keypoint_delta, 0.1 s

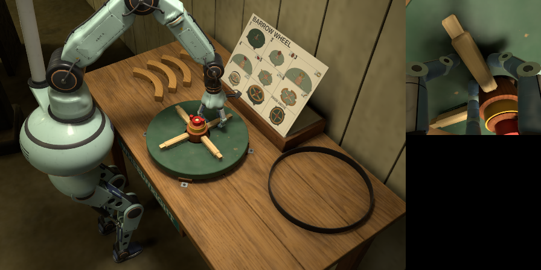R 47 1136 1157, 5 100 -5, -43 -2 -90, 45, tips 0 -30 147, 27 16 147, -26 15 146. Base. Camera 1207, 0 73 69, 100 0 0

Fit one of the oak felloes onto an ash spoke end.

R498495500506499504503499496t500496500i503502500m497503500 B500500500
